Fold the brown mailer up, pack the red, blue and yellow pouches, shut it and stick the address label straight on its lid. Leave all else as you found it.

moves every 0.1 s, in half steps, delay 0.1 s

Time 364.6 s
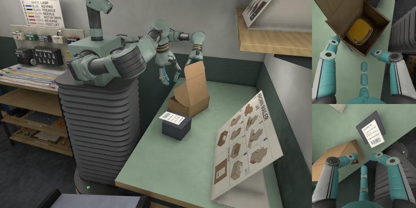C529 R515593480524597504403524503034t500474647i521512646m479512647e476548413 L558613552484585450410466471069t500527647i567468651m477487646e514569627

R486498523486424497500
R490498524487428499500
R498498527489430500500
R503498531490434501500
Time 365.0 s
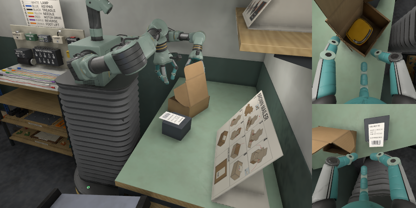C529 R513593484523597506412523459035t500474647i522513647m478513647e476546415 L558613552484585450410466471069t500527647i567468651m477487646e514569627

R510498535492434503500
R514498540494434503500
R520498543494434503500
R522498545494434503500
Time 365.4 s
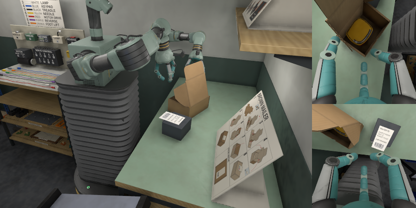C529 R515593490518598509435518426035t500474647i522513647m478513647e479544420 L558613552484585450410466471069t500527647i567468651m477487646e514569627

R522500545494436503500
R521506544496440501500
R517514537497452503500
R511520528499466501500
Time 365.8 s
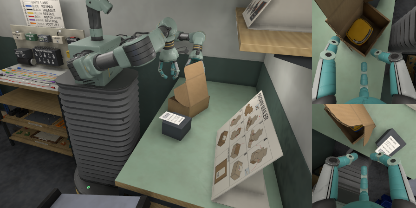C529 R519594498512599511467515407035t500474647i522513647m478513647e484543427 L558613552484585450410466471069t500527647i567468651m477487646e514569627

R507524518499480501500
R503526514
R501528510
R500530508
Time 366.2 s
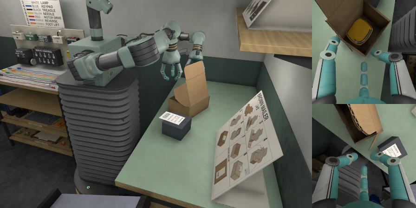C529 R521598502509599512482513402035t500474647i522513647m478513647e488545431 L558613552484585450410466471069t500527647i567468651m477487646e514569627

R500526506
hold
hold
R497500500
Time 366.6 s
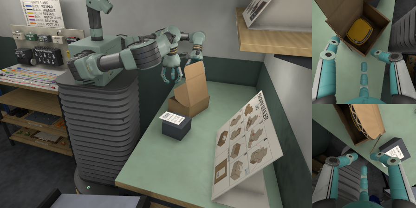C529 R521603504509599512482513402035t500474647i522513647m478513647e489548432 L558613552484585450410466471069t500527647i567468651m477487646e514569627

hold
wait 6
Li501496498
Li504492496
Li504492496
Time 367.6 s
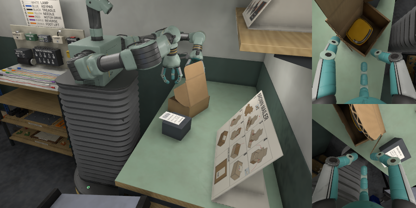C529 R521603504509599512482513402035t500474647i522513647m478513647e489548432 L558613552484585450410466471069t500527647i567468651m477487646e514569627

Li501496497
Li498499499
Li496501500
Li495503500
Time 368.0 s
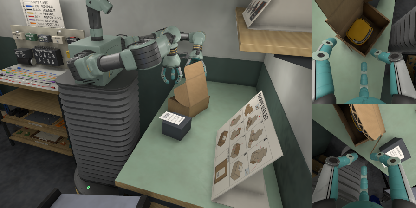C529 R521603504509599512482513402035t500474647i522513647m478513647e489548432 L558613552484585450410466471071t500527647i568461647m477487646e514569627

Li495503500
Li494503500
Li494503500
hold
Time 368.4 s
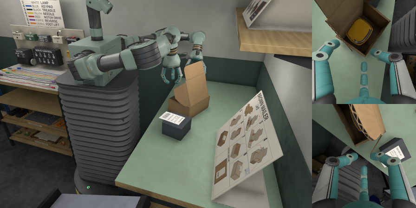C529 R521603504509599512482513402035t500474647i522513647m478513647e489548432 L558613552484585450410466471066t500527647i561465647m477487646e514569627

hold
hold
R509502492501496499500 L507494499504504499500i499501500
R520506483500492497500 L518492499510510499500
R527510476500490497500 L527490499514512497500
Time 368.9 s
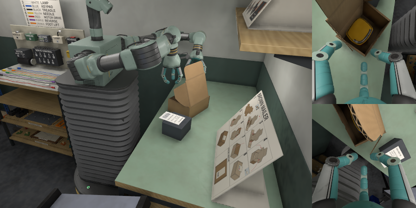C529 R522603503510599512484513402035t500474647i522513647m478513647e489548432 L559613552483586451410467472063t500527647i557467647m477487646e514569627

R527512476500488497500 L528490497514512497500
R520516480 L518492499508510497500
R511522486
R504524490
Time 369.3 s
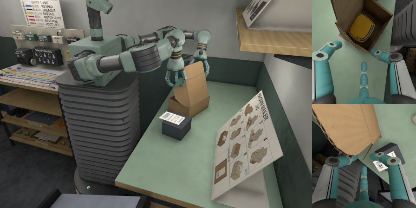C529 R527606500510599513489514401035t500474647i522513647m478513647e489550430 L563612552481589459408470476063t500527647i557467647m477487646e518565619

R501526493
R499528493
R499526493
R497518494
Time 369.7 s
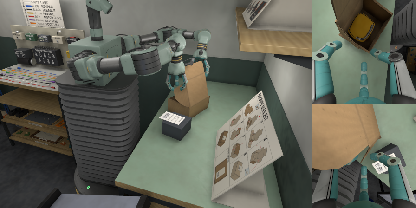C529 R528611499510599512490514401035t500474647i522513647m478513647e489553429 L563612552481589459408470477063t500527647i557467647m477487646e518565619

hold
hold
hold
Rt500504500i497498500m504497500
R499498499t500505500i496497500m505497500
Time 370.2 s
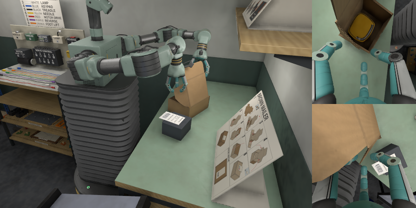C529 R528613498510599512490514401034t500475647i522513647m478513647e489555428 L563612552481589459408470477063t500527647i557467647m477487646e518565619

Rt500505500i496497500m505497500
Rt500505500i496497500m505497500
R497498500t500505500i496498500m505497500
Rt500505500i495498500m505497500
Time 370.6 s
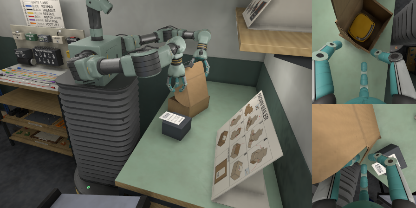C529 R528613498510599512489514401022t500481647i517510647m484509647e489555428 L563612552481589459408470477063t500527647i557467647m477487646e518565619

Rt500505500i495498500m506497499
Rt500505500i495497500m506497499
Rt500505500i495497500m505497500
Rt500505500i495497500m504497500
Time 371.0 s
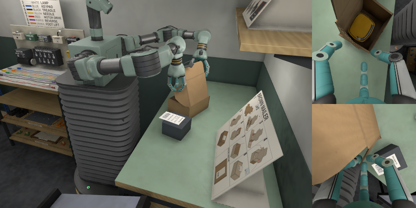C529 R528613498510599512490514401010t500487647i512507647m490506647e489555428 L563612552481589459408470477063t500527647i557467647m477487646e518565619

Rt500500499i495497500m505497500
Rt500499499i495497499m505496499
Rt500502499m503497499
Rt500507498i495497497m505496496
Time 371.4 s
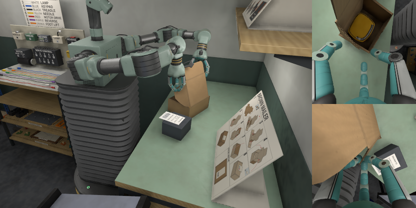C529 R528613498510599512490513401004t500486647i507504647m493504648e489555428 L563612552481589459408470477063t500527647i557467647m477487646e518565619

Rt500511496i492495494m509494493
Rm509494494
Rt500509496
Rm508494495
R497498500i493495496
hold
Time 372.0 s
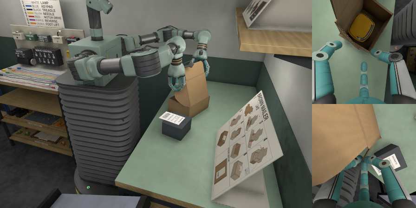C529 R528613499510599512489513401002t500488647i506505646m494505647e489555429 L563612552481589459408470477063t500527647i557467647m477487646e518565619

hold
R497498500
R499498501
R497498503
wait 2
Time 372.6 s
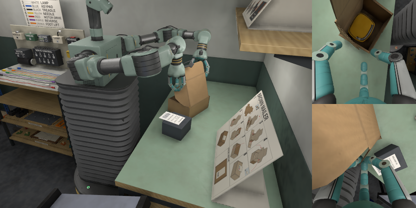C529 R528613499510599512489513401002t500488647i506505646m494505647e490555429 L563612552481589459408470477063t500527647i557467647m477487646e518565619

R497500500
hold
R497498500
hold
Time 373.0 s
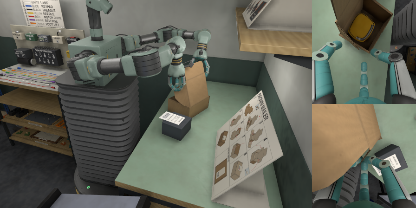C529 R528613499510599512489513401002t500488647i506505646m494505647e490555429 L563612552481589459408470477063t500527647i557467647m477487646e518565619

hold
R507498493503492500500 L493496501500492500500
R517498489501484499500 L487496504500484500500
R526498483501480499500 L484496507500480500500
R528498483500478500500 L484496507500478500500
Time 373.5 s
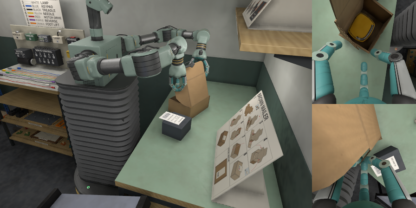C529 R530613498510599513495514401002t500488647i506505646m494504647e490555429 L562612553483589458409470472063t500527647i557467647m477487646e517565621

R530498485500478500500 L484498507500478500500
R528498486500478500500 L484498507500478500500
R528500486500480500500 L484498504500480500500
R526500486501480499500 L484496504500480500500
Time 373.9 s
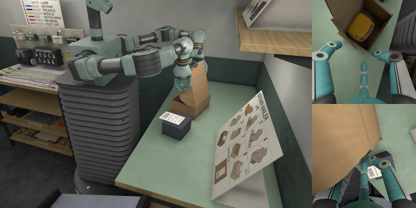C529 R536613496507599514509514401002t500488647i506505646m494504647e490555430 L560612554490589456414470459063t500527647i557467647m477487646e514566627

R518498490501486499500
L492496500500492500500
hold
hold
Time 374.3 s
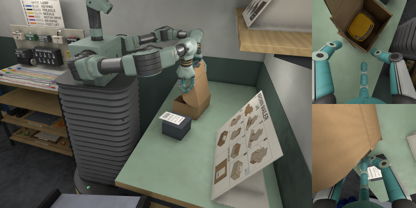C529 R538613495507599515515514402002t500488647i506505646m494504647e490555430 L559612555492589455417470454063t500527647i557467647m477487646e512567629

hold
L499500487500506500500
L500502477500510500500
L497502472
R499500499500502500500 L492500475500506500500
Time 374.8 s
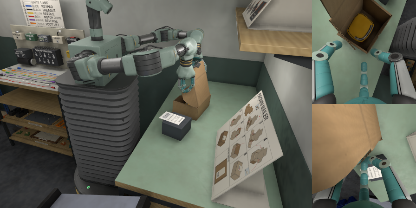C529 R538613495507599515515514402002t500488647i506505646m494504647e490555430 L559612553491589455416470456063t500527647i557467647m477487646e513567628

R497500503504512499500 L489498483
R497500508508526497500 L492496489
R496502513511534494500 L493496493
R497502514513538493500 L494496491i500502499
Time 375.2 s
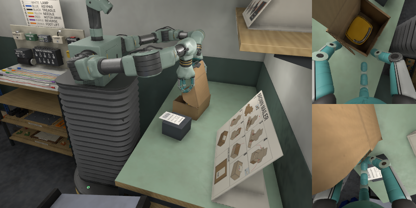C529 R538613496509598517506516402002t500488647i506505646m494504647e490556429 L558612550490589456415469458063t500527647i556466647m477487646e514567626

R497502514513538493500
R499500516513540493500 L496496493i501503499
R500500514511540494500 L496498493i502503499
R501500516511540494500 L496496493i503504500
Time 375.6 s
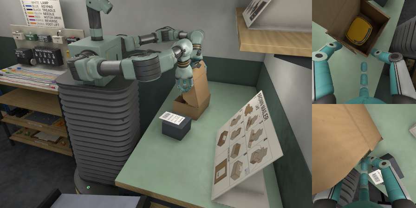C529 R538613498516597520487522403002t500488647i506505646m494504647e490559427 L558612549490589456415469458062t500527647i556467646m477487646e515567626

R503500514513538493500 L494496491i504504501
R503498514513538493500 Li504503502
R503498514513538493500 L494496491i502502502
R503498514511536494500 Li499502502
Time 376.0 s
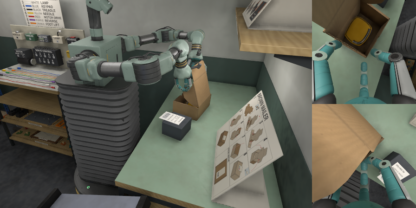C529 R540614501526594522463530412002t500488647i506506646m494504647e490562427 L558612548490589456415469458064t500527647i560468647m477487646e515567625

R501498510508526497500 Li495502501
Li493502500
Li494502499
R497498500501500499500 Li498501498
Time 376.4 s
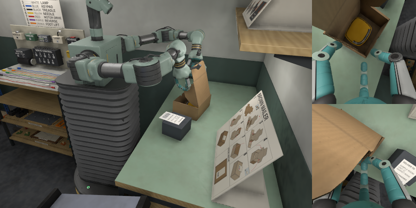C529 R540614503530593522452534419002t500488647i506505646m494504647e490563427 L558612548490589456415469458061t500527647i554467648m477487646e515567625

Li502502497
Li506502497
Li509503498
L497496497i511503500
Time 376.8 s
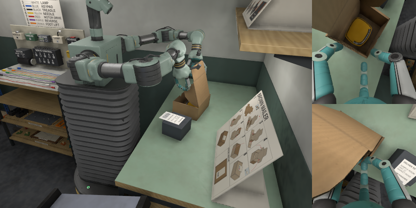C529 R540614503531593522452535420002t500488647i506505646m494504647e490563427 L558612548490589456415469458061t500527647i554467645m477487646e515567625

Li507504502
Li501505504
Li495505505
R499496499 Li488504504
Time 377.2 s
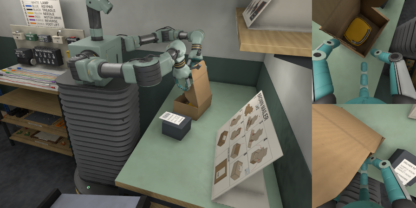C529 R540614503531593522452535420002t500488647i505506646m494504647e490563427 L558612548490589456415469458066t500527647i562468647m477487646e515567625

Li484503502
Li489499499
Li499496497
Li507496495
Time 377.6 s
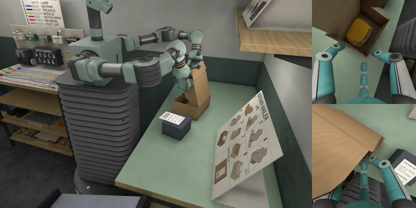C529 R540614503531593522452535420002t500488647i506506646m494504647e490563427 L558612548490589456415469458058t500527647i548469649m477487646e515567625

Li511500495
Li516503495
Li518504496
Li515506499
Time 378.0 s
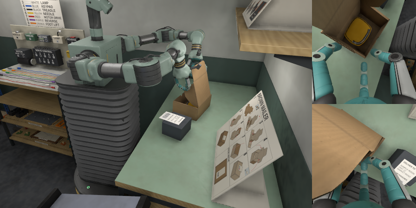C529 R540614503531593522452535420002t500488647i506506646m494504647e490563427 L558612548490589456415469458065t500527647i560466643m477487646e515567625

Li503508503
Li494505506
Li487499506
Li488497504
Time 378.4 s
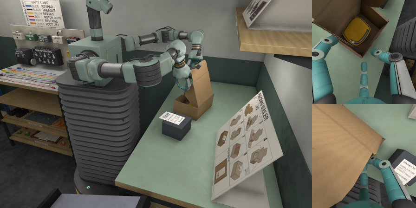C529 R540614503531593522452535420002t500488647i505506646m494504647e490563427 L558612548490589456415469458068t500527647i566469646m477487646e515567625

Li491499503
Li493500502
Li493501502
Li492500502
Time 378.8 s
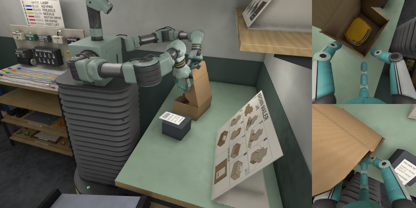C529 R540614503531593522452535420002t500488647i506506646m494504647e490563427 L558612548490589456415469458063t500527647i555465650m477487646e515567625

Li493500502
hold
hold
hold
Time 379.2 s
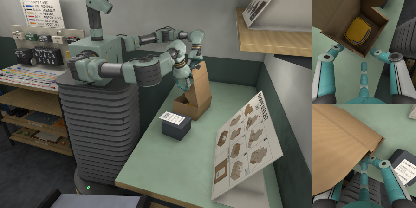C529 R540614503530593522452535420002t500488647i506506646m494504647e490563427 L558612548490589456415469458059t500527647i548464651m477487646e515567625

L496498496
R496498499 L492498494
R493502501497500494500 L489502494
R489506506493500490500 L483504497
R482514510489500483500e507506510 L477510506
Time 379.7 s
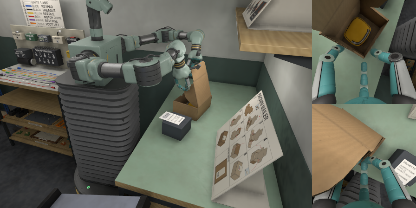C529 R540614503533592520453535419002t500488647i506506646m494504647e491562427 L556613547490589456415470458059t500527647i547463651m477487646e515567625

R477522514485500476500 L474516511
R473526515482500473500 L473520515
R474528517480500472500 L474522514
R477530514480500472500 L474524514
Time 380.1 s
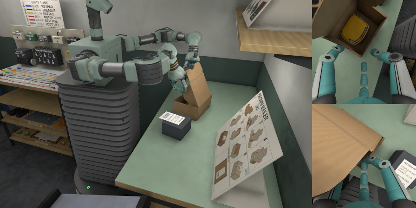C529 R537618505544589512457533416002t500488647i506506646m494504647e492562430 L553616549490589456415470458059t500527647i547463651m477487646e513569628

R479530513482500473500 L476524513
R484520507489500480500 L483516508
R490508504
L496500499
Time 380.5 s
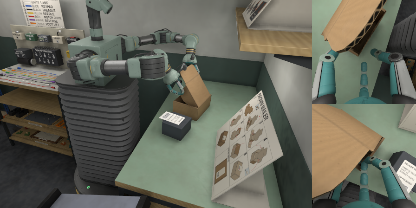C529 R534622507557582504461531413002t500488647i506506646m494504646e495561436 L550620551490589456415469458059t500527647i547463652m477487646e511571632

hold
hold
hold
R492510503494500491500 L492506503
R489522506487500482500 L486516506
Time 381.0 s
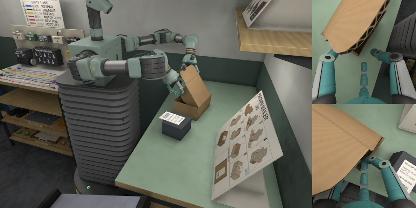C529 R534623507557582504461531413002t500488647i506506646m494504646e495561436 L550620551490589456415469458059t500527647i546463652m477487646e511571632

R483530508483498474500e518486552 L483524508
R484532510483498474500e518472567 L482526510
R484534510483498474500e515436595 L483526508
R486532506482498476500e508406627 L484524507
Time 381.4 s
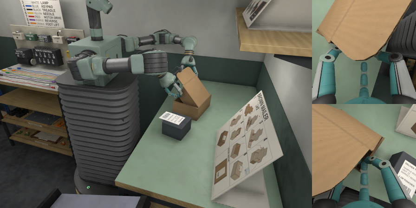C529 R533628508567574497466527410002t500488647i506506646m494504646e498555448 L547624553490589456415469458059t500527647i546463652m477487646e509574635

R489522500482494484500e500416610 L494518514
R490512493483492494500 L503510520
R492504491486492503500 L511504526
R493500490489492506500 L515500524
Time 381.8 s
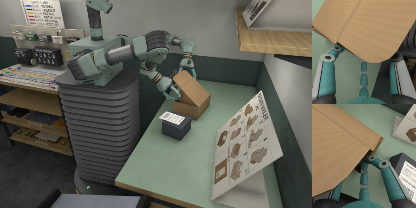C529 R531631509574567492471521407002t500488647i506505646m494504646e498545462 L547627556490589456415469458058t500527647i546464652m477487646e508575636

L511498517
hold
hold
hold
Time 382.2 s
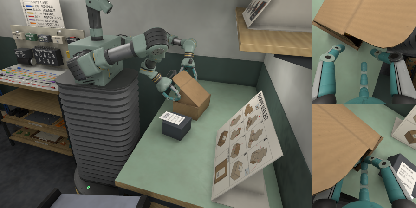C529 R531631508572569491473516405002t500488647i506505646m494504646e497543463 L549628559490589456415469458058t500527647i547465652m477487646e507575637

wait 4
R497500497
hold
hold
hold
L484478518504502499500t500534500i506505495m470483500
L470460535507506496500t500538500i510503495m467480500
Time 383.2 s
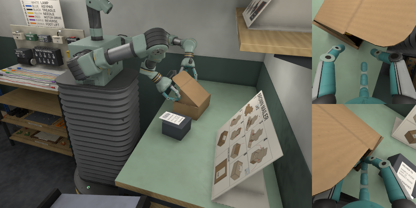C529 R531632508572569491473516405002t500488647i506505646m494504646e497543462 L549628559490589456415469458060t500528647i547465652m476487646e507575637

L460442545510508493500
R499498499 L456434541510510493500
L462426527511512492500i502499499
L466420511511514494500
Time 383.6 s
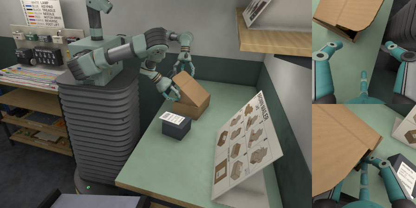C529 R531632507572569491473515405002t500488647i506505646m494504646e497543462 L542617567492592462411476461113t500564647i556468647m445468646e501569643

L466418491511514494500m499500500
L466426477511514494500
L463448463510512493500
L465470453509510494500
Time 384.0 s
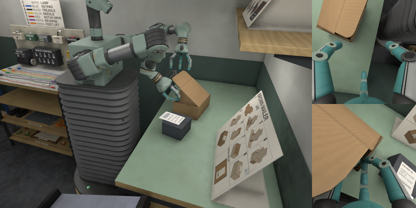C529 R531632507572569491473515405002t500488647i506505646m494504646e497543462 L538606566492594468408481466113t500564647i556468647m444467646e502563642

L463488443506508497500
L466498440506506497500
L466502438506506497500
L468502442506506497500
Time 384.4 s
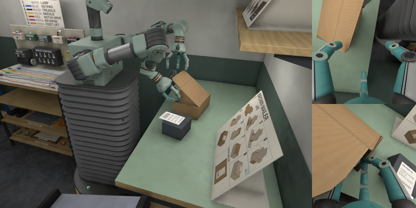C529 R531632507572569491473515405002t500488647i506505646m494504646e497543462 L532604557493596472406485470113t500564647i556468647m444468646e506560636

L476500459e518490473
hold
hold
hold
